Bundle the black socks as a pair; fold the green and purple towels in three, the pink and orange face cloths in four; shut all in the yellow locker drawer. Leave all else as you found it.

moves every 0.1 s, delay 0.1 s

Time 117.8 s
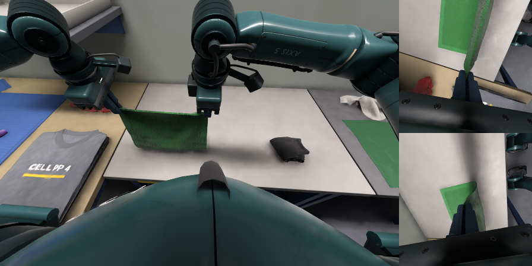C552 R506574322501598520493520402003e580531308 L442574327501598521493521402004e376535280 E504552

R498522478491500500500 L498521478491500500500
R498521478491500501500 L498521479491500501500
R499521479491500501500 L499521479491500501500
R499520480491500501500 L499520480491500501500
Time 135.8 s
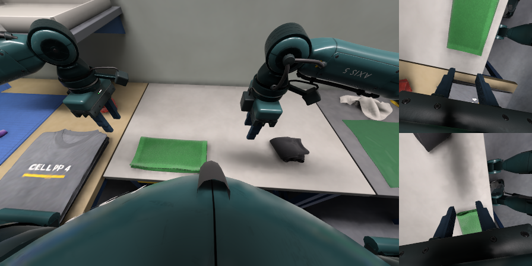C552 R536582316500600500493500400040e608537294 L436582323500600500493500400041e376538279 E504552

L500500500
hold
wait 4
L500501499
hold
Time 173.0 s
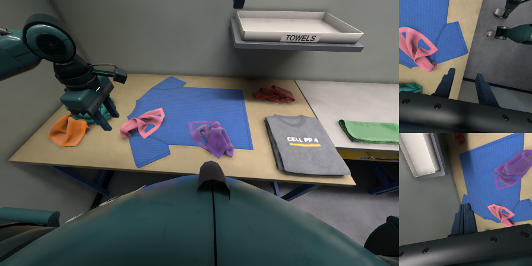C553 R521520353504577563497563423000e586505298 L436581323500600500493500400041e376538279 E504552

L500495500
hold
hold
hold
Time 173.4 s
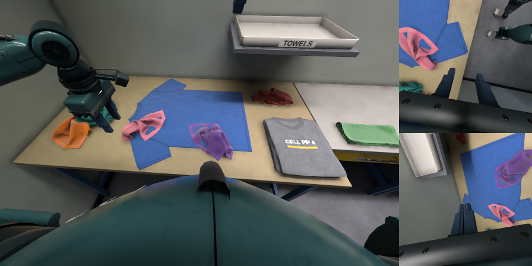C552 R521522353504577563497563423000e587505298 L436583323500600500493500400041e376538279 E504552

hold
E499497
E493482
E486465
R500500500 E483456
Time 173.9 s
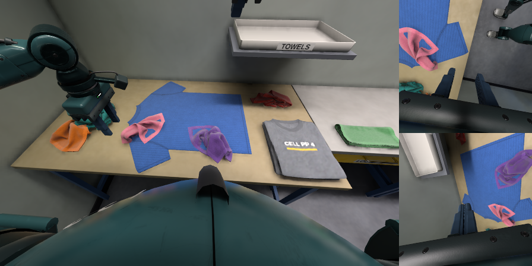C551 R519522353503577563498563423000e586505299 L435583321500600500494500400041e375538277 E503550

E486466
hold
hold
hold
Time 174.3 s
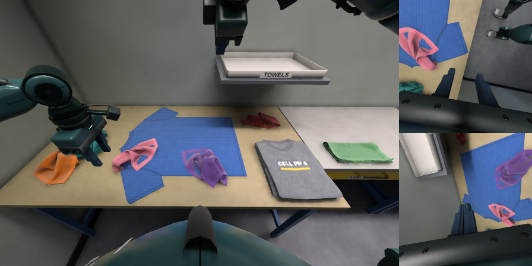C543 R512524352499577563502563423000e582508302 L430586316500600500500500400041e373541268 E500542

hold
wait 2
R515510497497500500506 L518508505500496500497
R530521495495501500508 L536517510501492500500
R539528495493501500500 L547522512501490500500
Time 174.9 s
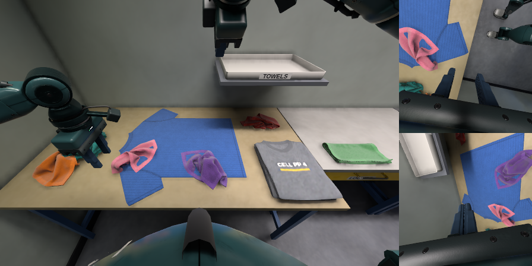C543 R514526352499578562502562422001e584509302 L432587317501600500502500400038e374541270 E500542

R538528494493501500503 L545522512501489500500
R535528492493500500500 L542523511501489500500
R533530492493500500504 L541524510500489500500e529509533
R533531493493501500500 L541523510501489500500
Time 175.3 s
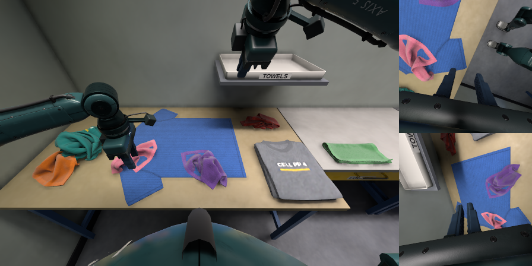C543 R529537349500584555501555416008e598517298 L450596321500600501517501401038e384546286 E500542

R532532493493501500503 L541523510501489500500
R530532493493501500500 L540524509501490500500
R530534492493501500503 L539524509501490500500
R529535492493501500500 L538524508501490500500
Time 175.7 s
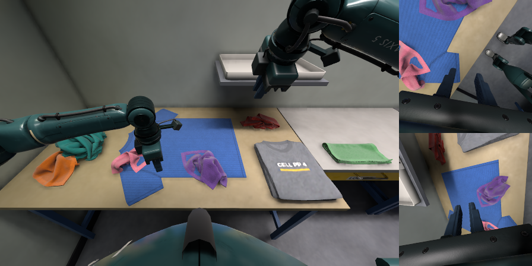C543 R542551346500589546500546411015e609525293 L467606326499600502532502405038e398551298 E500542

R528535492493500500503 L538524507501489500497
R527535492493501500500 L537525507501489500500
R527536492492502500503 L536526507501490500500
R527538491492503500500 L538526506501490500500e537513511
